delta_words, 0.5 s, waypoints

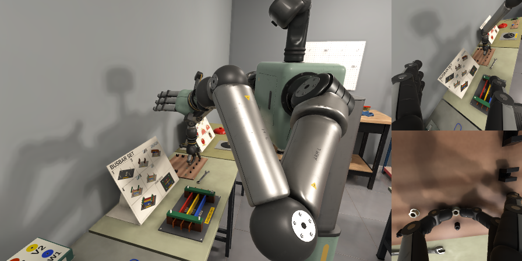R -20 698 1420, 1 100 2, 38 -2 92, 11, tips 0 -17 129, 23 95 136, 0 12 131, -23 95 136. L -53 166 735, -39 37 84, 88 42 22, 126, tips 0 76 145, 23 -74 147, 0 -74 147, -23 -74 147. Base. Camera 1548, 0 31 95, 100 -1 0

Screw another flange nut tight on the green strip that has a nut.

R left 1 up 57 near 10 tipnear 1 ccw 2 close 11t500505498i500492505m500492496r500492506 L away 1 tipaway 0 B500500500
